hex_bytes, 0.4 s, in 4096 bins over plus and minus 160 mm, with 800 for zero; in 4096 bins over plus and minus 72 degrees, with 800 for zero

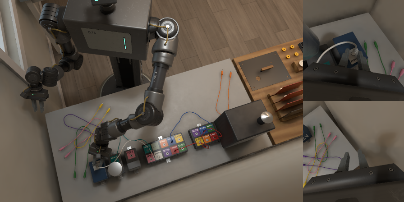R -588 1326 410, -8 76 -64, -99 0 13, 26. L -262 1407 123, -23 71 -66, -94 0 33, 26. Base. Camera 1489, 2 94 33, 100 -2 0

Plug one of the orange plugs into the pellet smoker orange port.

800800800800800800C37819805696800800800C47800800800
